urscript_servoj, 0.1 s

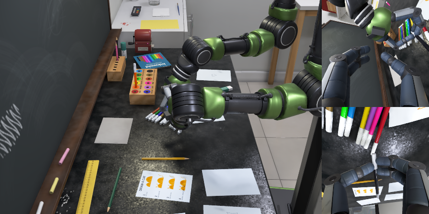R joints -38 -3 100 -10 -62 -145, 414 58 56, -11 18 -98, -98 -16 8, 2, tips 0 -11 128, 12 9 130, -12 9 130. L joints 21 -10 110 41 -102 -78, 440 137 185, 36 -92 -17, -18 11 -98, 22, tips 0 20 145, 12 -19 146, -12 -19 147. Torso joints 657. Base. Camera 326 1044 734, 13 -83 -54, -99 -14 -2
servoj([-0.6676, -0.0442, 1.7452, -0.1728, -1.0745, -2.5233]) # right
rq_move(250) # right
set_thumb([0.000, -0.011, 0.128]) # right
set_index([0.012, 0.009, 0.130]) # right
set_middle([-0.012, 0.009, 0.130]) # right
servoj([0.3690, -0.1832, 1.9205, 0.7179, -1.7757, -1.3612]) # left
rq_move(210) # left
set_thumb([0.000, 0.020, 0.145]) # left
set_index([0.012, -0.019, 0.146]) # left
set_middle([-0.012, -0.019, 0.147]) # left
set_torso([0.657])
set_base([0.000, 0.000, 0.0000])

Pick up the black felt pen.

servoj([-0.5595, -0.0425, 1.7653, -0.1213, -1.1078, -2.3185]) # right
rq_move(255) # right
set_thumb([0.000, -0.008, 0.127]) # right
set_index([0.012, 0.008, 0.129]) # right
set_middle([-0.012, 0.007, 0.129]) # right
set_middle([-0.012, -0.018, 0.147]) # left
set_base([0.000, 0.000, 0.0002])
